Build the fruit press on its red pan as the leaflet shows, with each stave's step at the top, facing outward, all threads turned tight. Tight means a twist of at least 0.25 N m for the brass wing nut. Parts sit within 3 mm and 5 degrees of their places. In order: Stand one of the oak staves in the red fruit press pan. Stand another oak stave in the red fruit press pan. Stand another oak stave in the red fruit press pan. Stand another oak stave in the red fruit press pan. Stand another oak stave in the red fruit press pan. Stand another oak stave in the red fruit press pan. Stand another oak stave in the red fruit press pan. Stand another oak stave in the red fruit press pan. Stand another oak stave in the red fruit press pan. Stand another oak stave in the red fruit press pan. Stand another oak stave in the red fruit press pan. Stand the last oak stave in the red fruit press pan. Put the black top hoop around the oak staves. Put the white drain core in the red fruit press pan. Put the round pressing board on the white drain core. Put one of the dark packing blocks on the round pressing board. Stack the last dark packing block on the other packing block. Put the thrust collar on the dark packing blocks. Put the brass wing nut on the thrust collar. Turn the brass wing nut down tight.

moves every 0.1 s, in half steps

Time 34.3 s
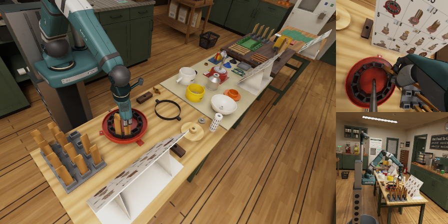C545 R471648387480580557526560425000t519554618i523562591m505563594e412542425

R499528502500502500500
R501530503
R501520503500502500500
hold
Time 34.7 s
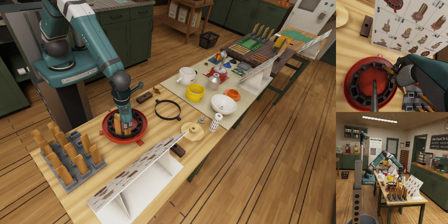C545 R471654388481580557525560424000t519554618i523562591m505563594e414544424

hold
Rt506492504
Rt505474509
Rt505470508
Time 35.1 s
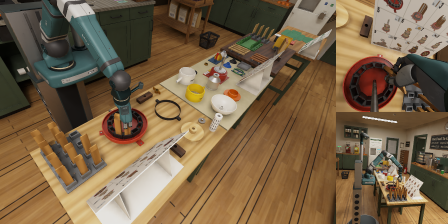C545 R471654388481580557525560424008t523539625i523561592m505562594e414544424

Rt503478505m500501500
Rt500501500i500501500
Rt498512498
Rt495516497
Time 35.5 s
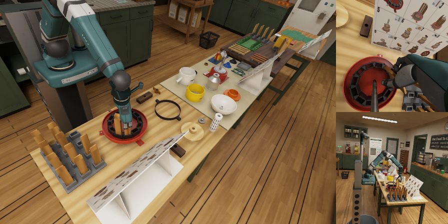C545 R471654388481580557525560424013t523535626i523562592m505563594e414544424

Rt494510498
Rt494504499
hold
Rt498501500
Rt499502499
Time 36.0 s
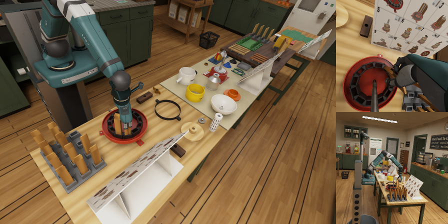C545 R471654388481580557525560424006t516541624i523562592m505563594e414544424

R500496500
R500478500
R498454499500502500500t500502499
R494430494500512500500t500503499
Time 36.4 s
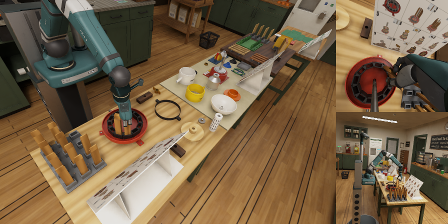C545 R471649388481580557525560424004t516544623i523562592m505563594e412542425

R487422490500528500500t500503499
R472446480500558500500t501503499
R458480472500586500500
R451502465500602500500
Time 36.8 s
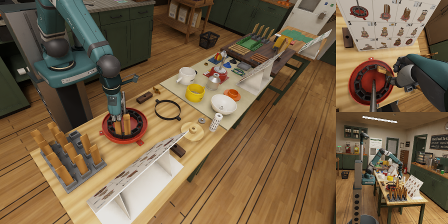C545 R466639383510580559488560421000t517547622i523562592m505563594e404537428

R448506462500608500500
R449508460502608501500
R447508459502608501500
R448508457500608500500
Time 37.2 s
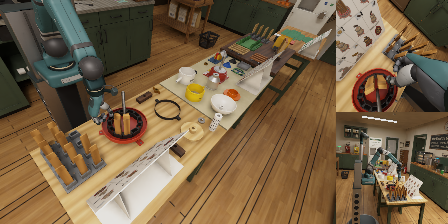C545 R458640375544580541441560446000t517547622i523562592m505563594e398535429

R446506458500606500500
R444506457500606500500
R443508454500608500500
R443508454500608500500
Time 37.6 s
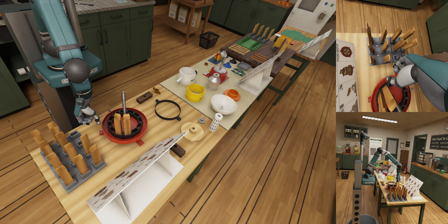C545 R446641363560580493421560509000t517547622i523562592m505563594e394534428

R442510456500604500500
R448526462500590500500
R459548470500570500500
R478568483502542501500
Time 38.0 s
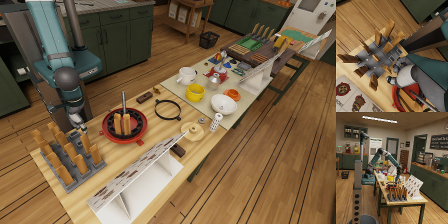C545 R435649355546580461439560551000t517547622i523562592m505563594e394535424

R492574493
R498566499
R499552502
R499528502
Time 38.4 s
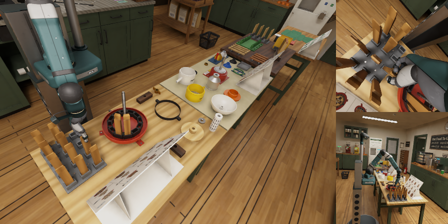C545 R435661354545580460440560553000t517547622i523562592m505563594e398540417

hold
R500500500
hold
Rt501508496
hold
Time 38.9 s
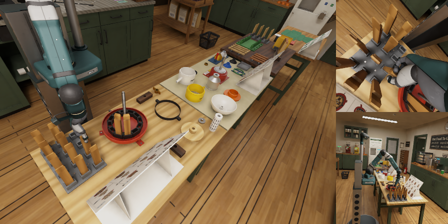C545 R435662354545580460440560553000t517551620i523562592m505563594e398540416

Rt501507496
Rt501505497
hold
Rm500499500
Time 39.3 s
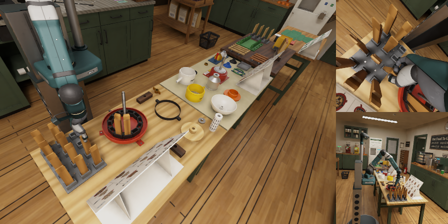C545 R435662354545580460440560553000t518554618i523562591m505563594e398540416

Ri500499500
Rt501503498
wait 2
R500478500
R500452500
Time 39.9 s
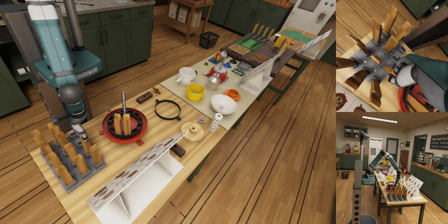C545 R435660354545580460440560553000t518553618i523562591m505563594e398540417

R500422500
R500404500
R502390501
R503384502500496500500
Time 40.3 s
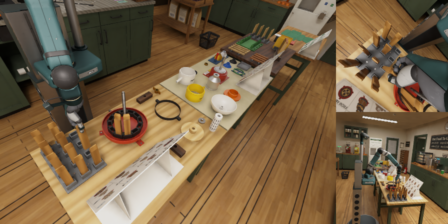C545 R435645354545580460440560553000t518553618i523562591m505563594e392534426

R510384506500484500500
R520388514500466500500
R538406526500434500500
R553428539500408500500
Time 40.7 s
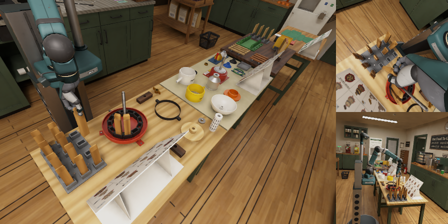C545 R439619358553580472429560537000t518553618i523562591m505563594e387530435

R563452547500394500500
R562468549500390500500
R558476547500388500500
R557476546500388500500
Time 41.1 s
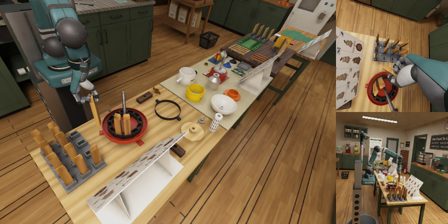C545 R452611370558580517423560477000t518553618i523562591m505563594e389530438

R555476545500388500500
R555474545500386500500
R554474542500386500500
R553476541500386500500
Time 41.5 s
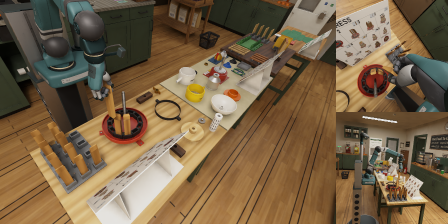C545 R462606380528580554463560429000t518553618i523562591m505563594e393531436

R554476539500386500500
R553478537500386500500
R554484535500386500500
R552500534500388500500
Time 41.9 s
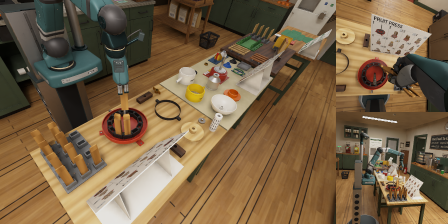C545 R471602388480580557526561425000t518553618i523562591m505563594e401534434

R544542527500406500500
R533582519500430500500
R518610508500460500500
R507616504498484499500
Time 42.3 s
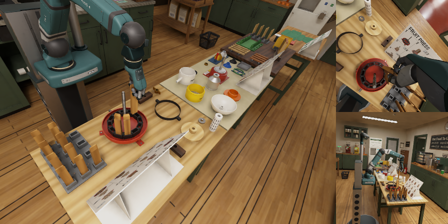C545 R478615392454579540560561448000t518553618i523562591m505563594e410538432

R499618502
R499612502
R500592500
R500566500
